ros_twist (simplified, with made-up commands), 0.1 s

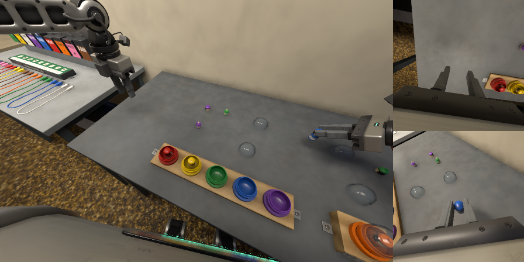R 456 -344 98, 49 59 -64, 77 -63 0, 22. L 470 330 157, 0 0 -100, -30 -95 0, 40. Base. Head 10 51. Camera 115 13 430, 62 11 -77, 18 -98 0

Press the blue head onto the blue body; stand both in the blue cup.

right_twist: {linear: {x: -0.143, y: 0.163, z: 0.017}, angular: {x: 0.03, y: 0.00, z: 0.68}}
right_gripper: {position: 0.000}
left_twist: {linear: {x: 0.000, y: 0.000, z: 0.000}, angular: {x: 0.00, y: 0.00, z: 0.00}}
left_gripper: {position: 0.040}
cmd_vel: {linear: {x: 0.000, y: 0.000}, angular: {z: 0.00}}
head: {pan: 0.00, tilt: 0.00}
